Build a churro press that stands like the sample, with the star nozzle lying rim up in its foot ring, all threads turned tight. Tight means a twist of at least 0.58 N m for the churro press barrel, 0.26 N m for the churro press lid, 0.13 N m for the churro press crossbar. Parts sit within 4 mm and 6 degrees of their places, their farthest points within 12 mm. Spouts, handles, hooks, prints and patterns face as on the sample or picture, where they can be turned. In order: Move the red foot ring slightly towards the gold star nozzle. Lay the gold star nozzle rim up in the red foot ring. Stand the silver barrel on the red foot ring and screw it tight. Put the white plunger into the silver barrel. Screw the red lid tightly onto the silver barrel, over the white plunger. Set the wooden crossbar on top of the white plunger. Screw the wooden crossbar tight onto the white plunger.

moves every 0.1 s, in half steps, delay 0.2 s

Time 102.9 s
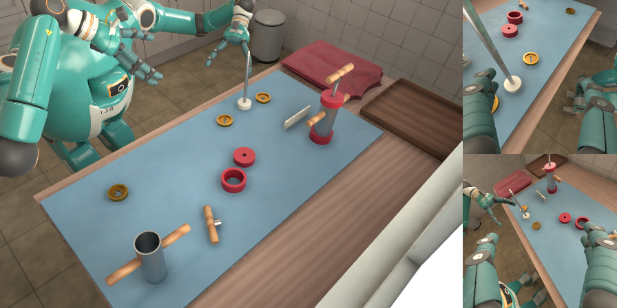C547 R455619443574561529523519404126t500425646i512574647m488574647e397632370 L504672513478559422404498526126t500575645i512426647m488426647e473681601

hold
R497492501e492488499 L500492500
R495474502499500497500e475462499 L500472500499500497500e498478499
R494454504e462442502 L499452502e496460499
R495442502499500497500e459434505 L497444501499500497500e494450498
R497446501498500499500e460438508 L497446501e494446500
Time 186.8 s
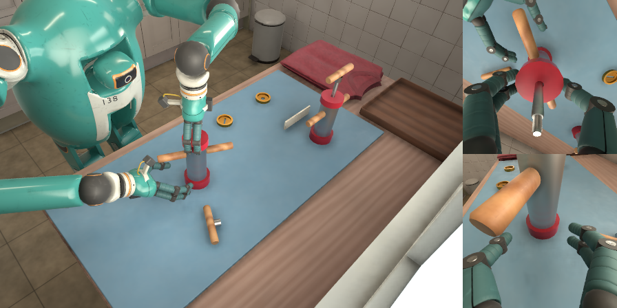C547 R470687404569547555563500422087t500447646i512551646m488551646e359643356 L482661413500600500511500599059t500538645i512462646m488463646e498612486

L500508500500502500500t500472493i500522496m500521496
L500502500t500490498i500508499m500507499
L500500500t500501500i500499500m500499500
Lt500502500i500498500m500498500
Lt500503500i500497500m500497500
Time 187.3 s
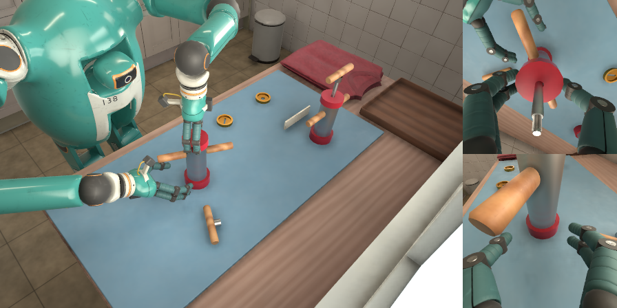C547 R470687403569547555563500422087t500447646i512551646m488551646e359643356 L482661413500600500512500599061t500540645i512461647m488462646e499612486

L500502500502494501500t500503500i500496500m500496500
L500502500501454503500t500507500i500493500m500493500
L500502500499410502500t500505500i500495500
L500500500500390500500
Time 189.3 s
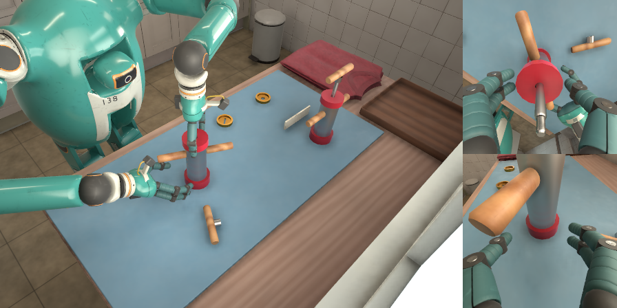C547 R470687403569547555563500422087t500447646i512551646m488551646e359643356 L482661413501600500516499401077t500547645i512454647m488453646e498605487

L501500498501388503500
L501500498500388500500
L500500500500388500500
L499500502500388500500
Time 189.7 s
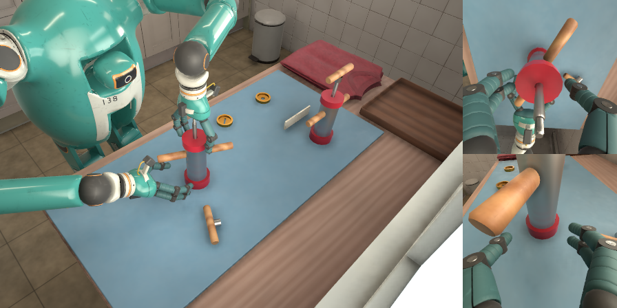C547 R470687403569547555563500422087t500447646i512551646m488551646e359643356 L482661413500600500585500447077t500547645i512454647m488453646e497603486

L502500501499388502500
L502500501499388502500
L500500500499388502500e496480500
L500500500500388500500
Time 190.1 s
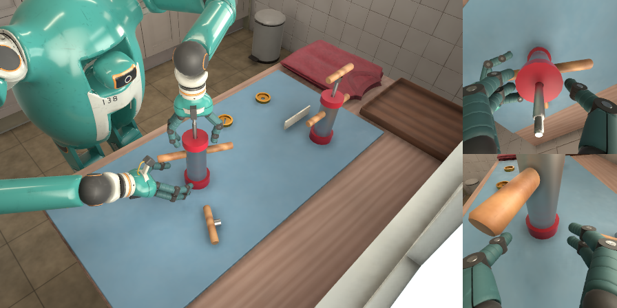C547 R470687403569547555563500422087t500447646i512551646m488551646e359643356 L482661413500600500596500528077t500547645i512454647m488453646e497601487

L500500500501396503500
L500500500499434502500
hold
hold
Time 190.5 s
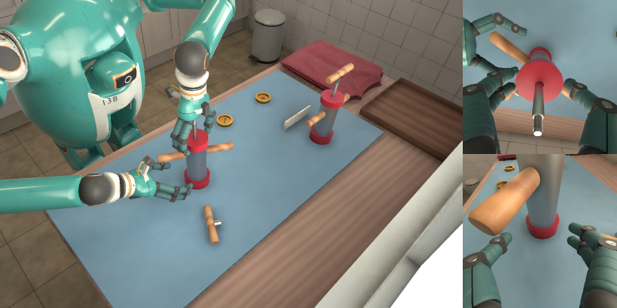C547 R470687403569547555563500422087t500447646i512551646m488551646e359643356 L482661413499600500548500587077t500547645i512453647m488453646e496597487

hold
Lt500491500i500508500m500509500
Lt500487500i500512500m500512500
Lt500487500i500512500m500512500
Lt500500501i500507500
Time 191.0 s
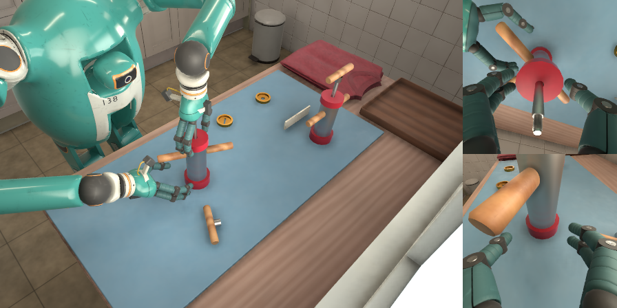C547 R470687403569547555563500422087t500447646i512551646m488551646e359643356 L482661413500600500545500589069t500543645i512457647m488457646e496597487

Lt500487498i500509499m500509499
Lt500473494i500519497m500518497
Lt500462488i500526494m500526494
hold
L498504499t500463488i500529493m500528493
L498510499500502500500t500464488
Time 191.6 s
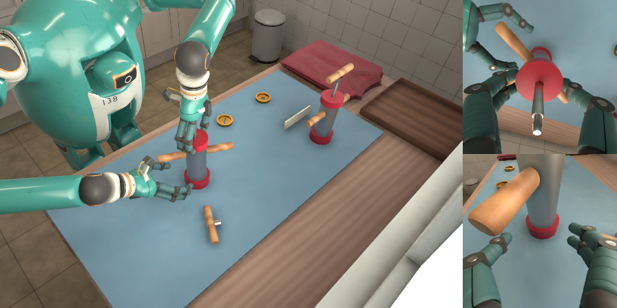C547 R470687403569547555563500422087t500447646i512551646m488551646e359643356 L483661413500600500545500589060t500538645i512461647m488462647e496597487

L498514499500528500500
L498514499503574499500
L498514499503608499500
L498514499503618499500
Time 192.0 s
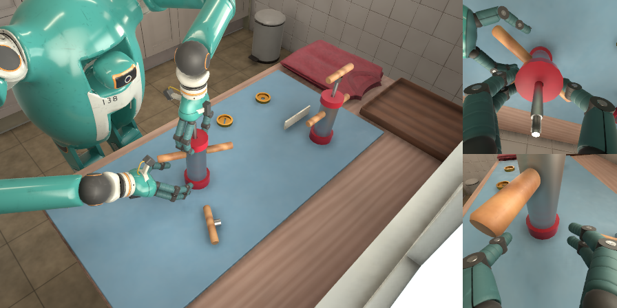C547 R470687404569547555563500422087t500447646i512551646m488551646e359643356 L482661413500600500567500575059t500538645i512461647m488462646e496599487

L499514502501618498500
L499514502501620498500
L499514502503618499500
L501514503501618496500
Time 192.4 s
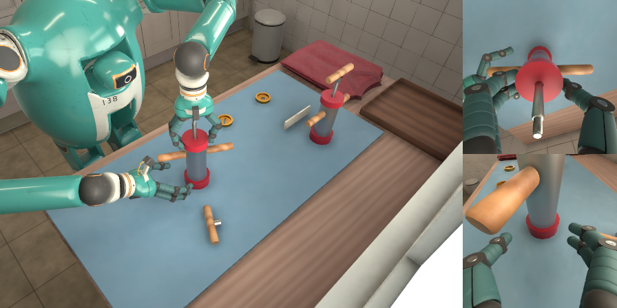C547 R470687403569547555563500422087t500447646i512551646m488551646e359643356 L482661412500600499600500496059t500538645i512461646m488462646e497602487

L501514503501620496500
L503514503501618496500
L503514503501618498500
L504514501499620497500
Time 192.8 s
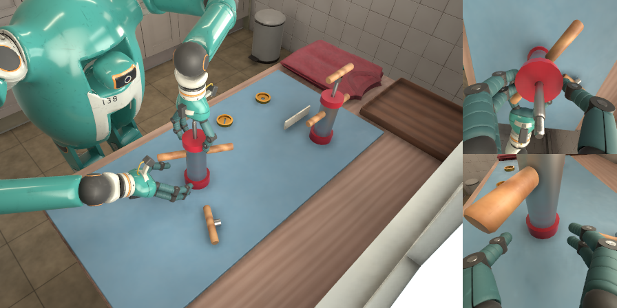C547 R470687403569547555563500422087t500447646i512551646m488551646e359643356 L482661412500600500560500420059t500538645i512461646m488462646e497605486

L504514501499618497500
L506514502499618497500
L506514500499618497500
L504514500499618497500
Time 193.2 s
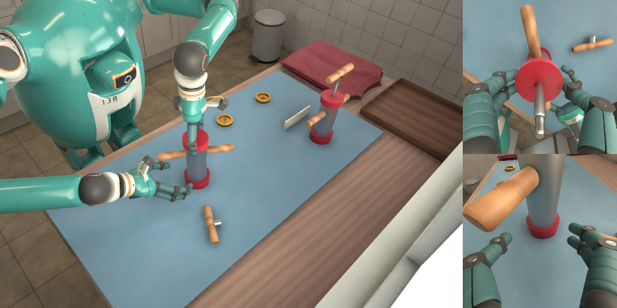C547 R470687404569547555563500422087t500447646i512551646m488551646e359643356 L481661413500600500476500403059t500538645i512461646m488462646e498607486

L504514500498618499500
L504514500498620499500
L504514500500620500500
L504514500500618500500
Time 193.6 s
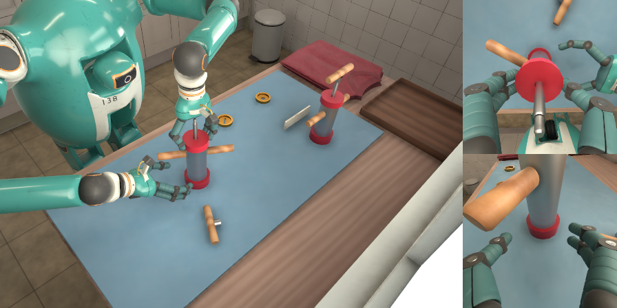C547 R470687404569547555563500422087t500447646i512551646m488551646e359643356 L482661413500600499410500457059t500538645i512461646m488462646e498609486

L503514499500618500500
L503514499500618500500
L503514497500594500500
L503514497500546500500
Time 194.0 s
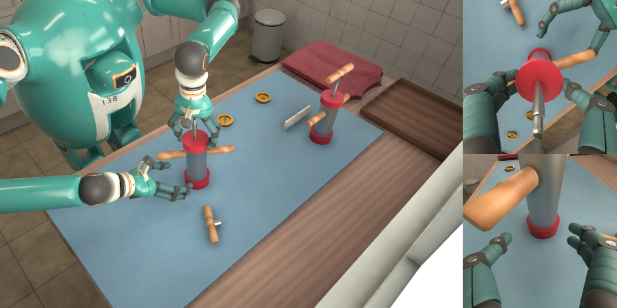C547 R470687404569547555563500422087t500447646i512551646m488551646e359643356 L482662413500600499410500543059t500538645i512461646m488462646e499611487

L501514498
hold
hold
L501514496502538501500
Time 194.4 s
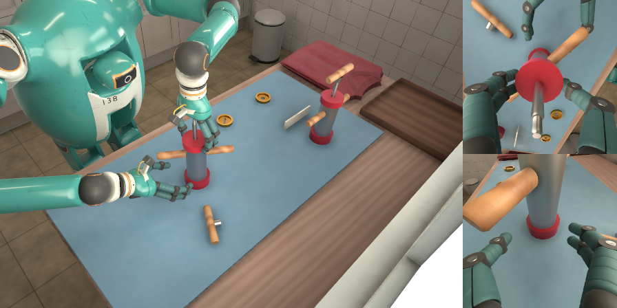C547 R470687404569547555563500422087t500447646i512551646m488551646e359643356 L482662413500600499420500560059t500538645i512462646m488462646e499611487

L501514496502578501500
L501514496501592498500
L501514498501592498500
L499514497502592501500
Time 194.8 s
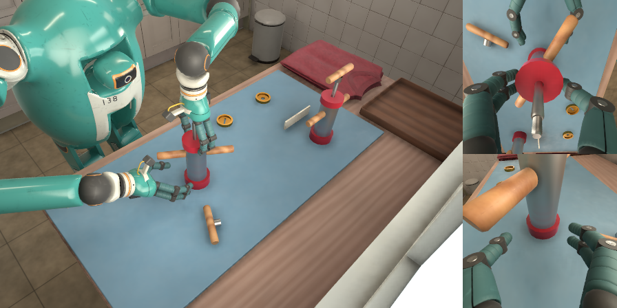C547 R470687404569547555563500422087t500447646i512551646m488551646e359643356 L482662413500600500455500589059t500538645i512462646m488462646e499611486

L499514497502588501500
L499514497500556500500
hold
hold
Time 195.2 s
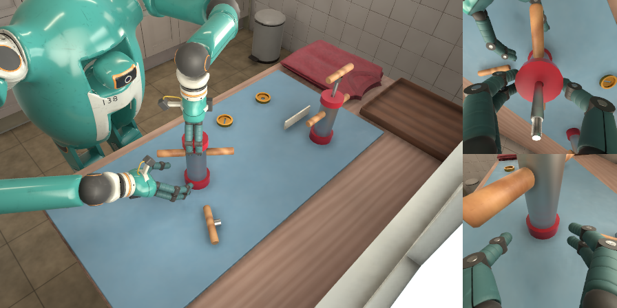C547 R470687404569547555563500422087t500447646i512551646m488551646e359643356 L482662413500600500510500599059t500538645i512462646m488462646e499612486

hold
L498504499
L500498500502494501500
L501496498500462500500
L500496500500426500500
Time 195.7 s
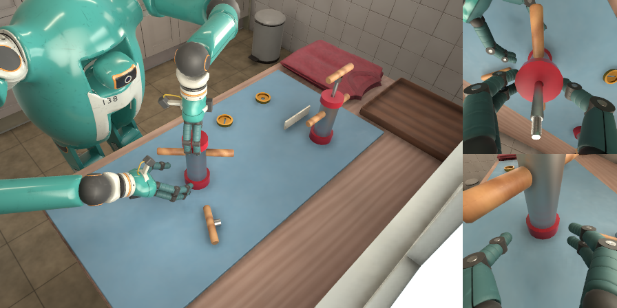C547 R470687403569547555563500422087t500447646i512551646m488551646e359643356 L482662413499600500509500600059t500538645i512461647m488462646e499612486

L501496503500408500500
L500498500499406502500
L500498500499406502500
L500498500499406502500
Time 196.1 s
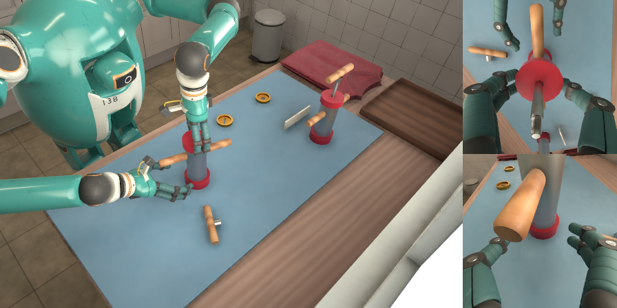C547 R470687403569547555563500422087t500447646i512551646m488551646e359643356 L482661413500600500450500586059t500538645i512461647m488462646e499611486

L500498500500406500500
L499498502500406500500
R504506501 L497498501499406502500
R509508506 L498498499499412502500
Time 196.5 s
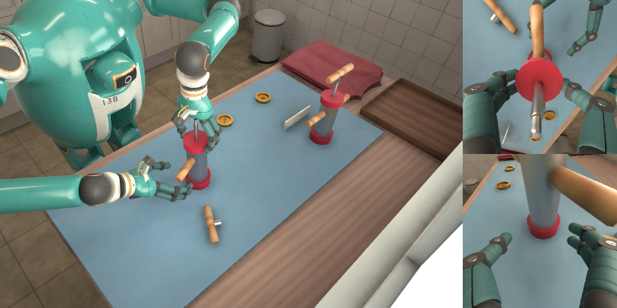C547 R470687403569547555563500422087t500447646i512551646m488551646e359643356 L482661413500600499405500532059t500538645i512461647m488462646e499610487

R518512509499500502500 L500498500500444500500
R527518513
R532520521
R534522524
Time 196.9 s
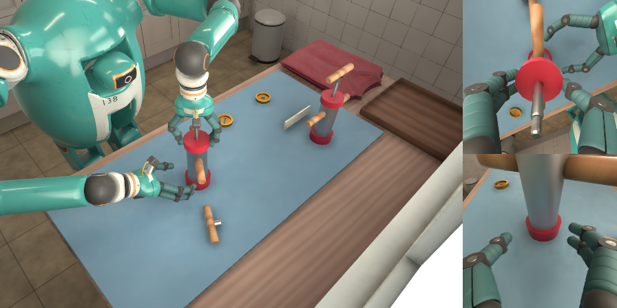C547 R474689405569547555563500422087t500447646i512551646m488551646e364645356 L482661413500600499400500490059t500538645i512461647m488462646e499610487

R530520523
R525518518
R518512516
R511508511
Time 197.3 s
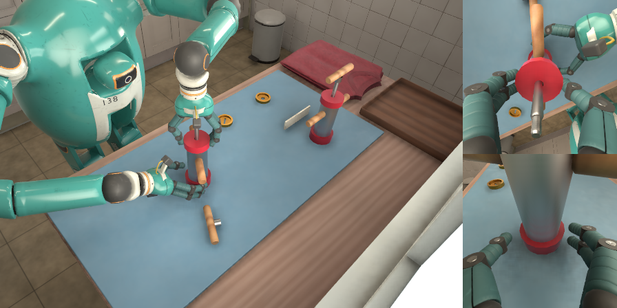C547 R481694410569547555563500422087t500447646i512551646m488551646e371648357 L482661413500600499400500491059t500538645i512461647m488462646e499610487

R505504504
hold
hold
hold
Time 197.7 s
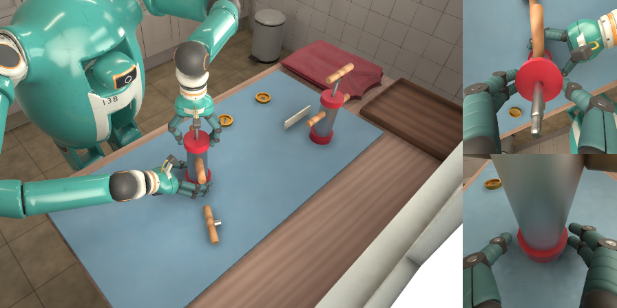C547 R482695411569547555562500422087t500447646i512551646m488551646e373649358 L482661413500600499400500491059t500538645i512461647m488462646e499610487

hold
hold
L499496502
hold
hold
L498496499
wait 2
L500496500
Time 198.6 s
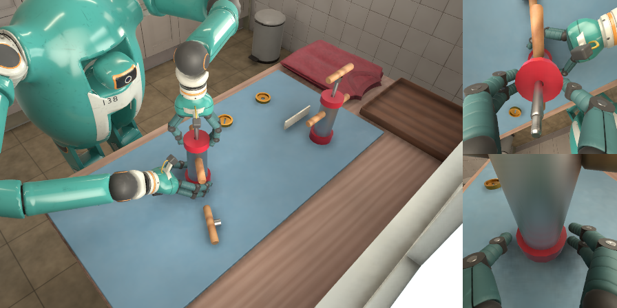C547 R482695411569547555562500422087t500447646i512551646m488551646e373649358 L482661413500600499400500491059t500538645i512461647m488462646e499609487

hold
hold
hold
Rt500506500i500495500m500495500
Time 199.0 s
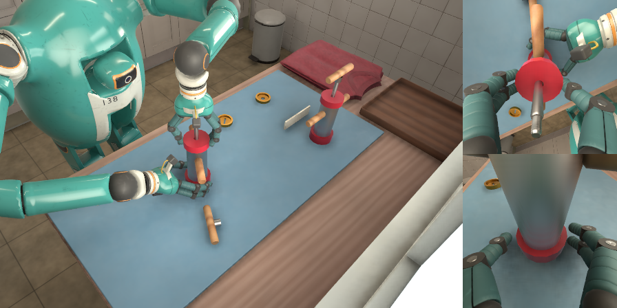C547 R482695411569547555562500422087t500447646i512551646m488551646e373649358 L482661413500600499400500491059t500538645i512461647m488462646e499609487

Rt500514500i500487500m500488500
Rt500512500m500487500
Ri500493501m500488501
Rt500499500i500495500m500497500
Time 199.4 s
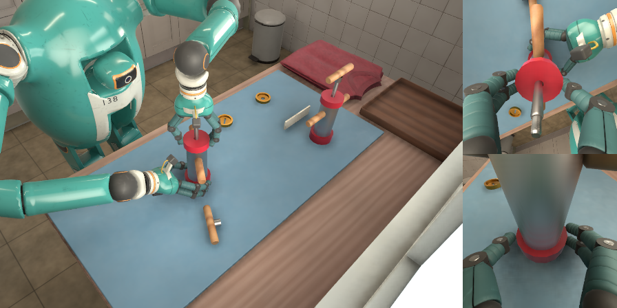C547 R482695411569547555562500422070t500457646i512544646m488543646e373649358 L482661413500600499400500491059t500538645i512461647m488462646e499609487

Rt500514499i500485499m500487499
Rt500528494i500476496m500478496
Rt500533492i500473495m500475495
Rt500536490i500468493m500470494 L500498500500504500500
L500506500500526500500
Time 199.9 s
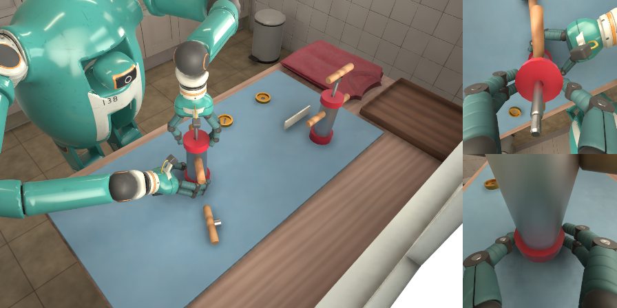C547 R482695411569547555562500422067t500457646i512542647m488541647e373649358 L482661413500600499400500491059t500538645i512461647m488462646e499610487

L499514502500550500500
L499514502500562500500
L499514502501562498500
L500514500503538499500
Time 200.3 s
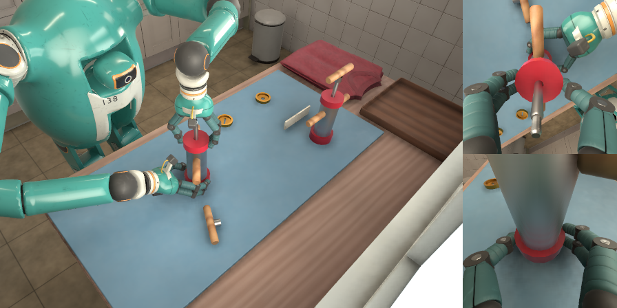C547 R482695411569547555562500422066t500458645i512542647m488541647e373649358 L482662413500600499401500516059t500538645i512461647m488462646e499610487

L502512501502514501500
hold
hold
L500506500t500472493i500522496m500522496
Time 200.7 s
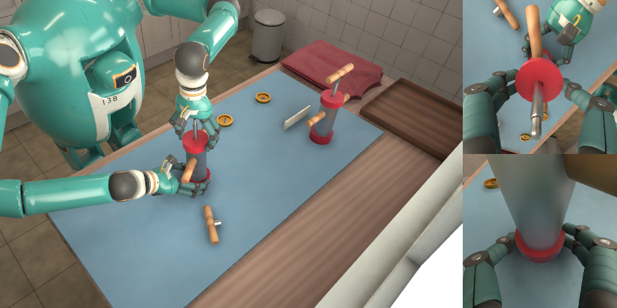C547 R482695411569547555562499422066t500458645i512542647m488541647e373649358 L482662413500600499408500538059t500538645i512461647m488462646e499611487

L500498500500502500500t500490498i500508499m500508499
L500498500t500501500i500499500m500499500
Lt500502500i500498500m500498500
Lt500503500i500497500m500497500
L500500500502492501500t500503500i500496500m500496500
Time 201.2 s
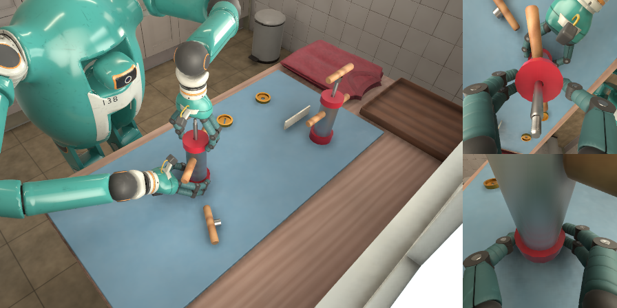C547 R482695411569547555562499422066t500458645i512542647m488541647e373649358 L482661413500600499408500539064t500541645i512459647m488460646e499611487

L500500500502452501500t500507500i500494500m500493500e497490501
L500500500500410500500i500496500m500495500
L500500500500392500500t500504500
L498500499499388502500
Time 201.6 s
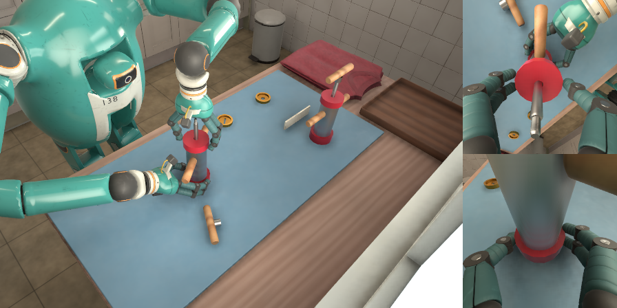C547 R482695411569547555562500422066t500458645i512542647m488541647e373649358 L482661413500600500400500505075t500547645i512454647m488454646e499609487

L500500500499390502500
L500500500500390500500
L501500498500388500500
L501500498499388502500
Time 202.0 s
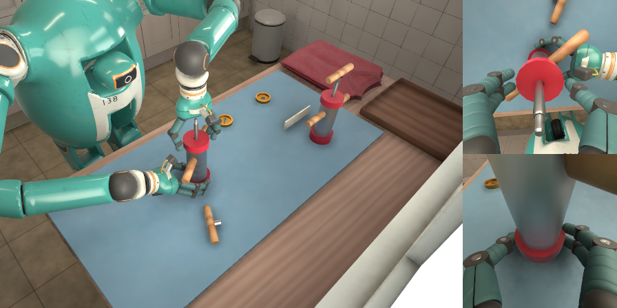C547 R482695411569547555562500422066t500458645i512542647m488541647e373649358 L482661413500600500430500429077t500548645i512454647m488454646e499607487

L500500500499388502500
L502500501500388500500
L502500501500388500500
L500500500499388502500
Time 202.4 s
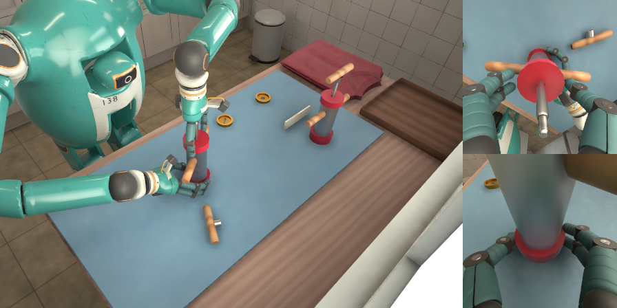C547 R482695411569547555562500422066t500458645i512542647m488541647e373649358 L482661413501600500507500400077t500548645i512454647m488454646e498606487

L500500500499388502500
L500500500502388501500
L502500501502388501500e494482500
L500500500499390502500
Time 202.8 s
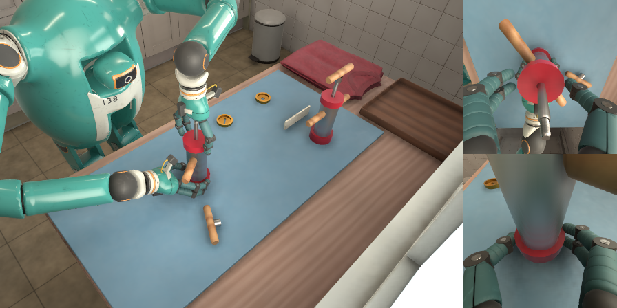C547 R482695411569547555562500422066t500458645i512542647m488541647e373649358 L482661413501600500579500439077t500548645i512454647m488454646e497604487

L500498500499388502500
L499500502499388502500
L500500500500390500500
L500500500500390500500
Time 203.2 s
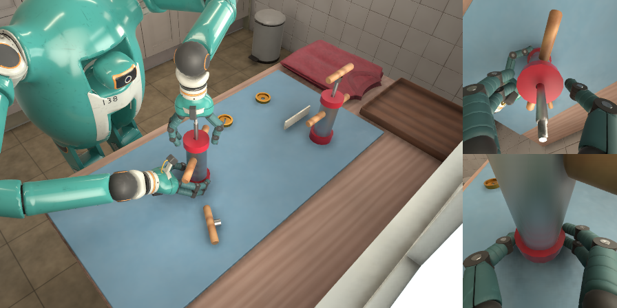C547 R482695411569547555562500422066t500458645i512542647m488541647e373649358 L482661413500600500598500519077t500548645i512454647m488454646e497600487

L500500500499388502500
L499500502499396502500
L499500502500436500500
L500500500500476500500
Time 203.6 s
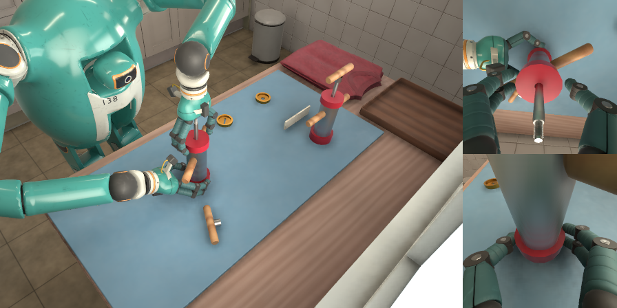C547 R482695411569547555562500422066t500458645i512542647m488541647e373649358 L482661413500600500553500585077t500548645i512454647m488454646e496597487

hold
hold
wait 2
L500502500
hold
